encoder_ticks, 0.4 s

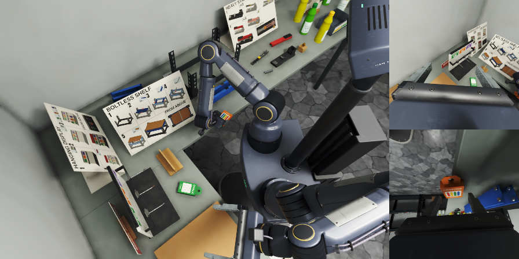R joints 36 56 24 124 102 -80 19, 228 -342 46, -50 -49 -71, 70 -72 1, 68. L joints 20 -35 1 122 29 43 121, 357 278 478, 83 -25 -50, -29 -96 0, 110. Torso joints 575. Base. Camera 392 352 1149, -1 -50 -87, -100 8 -3
2456,2684,2325,3461,3213,1136,2267,68,2271,1648,2059,3436,2383,2539,3426,110,575,0,0,2048

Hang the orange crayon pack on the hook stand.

2454,2696,2320,3457,3208,1139,2273,68,2271,1648,2059,3436,2383,2539,3426,110,575,0,0,2048
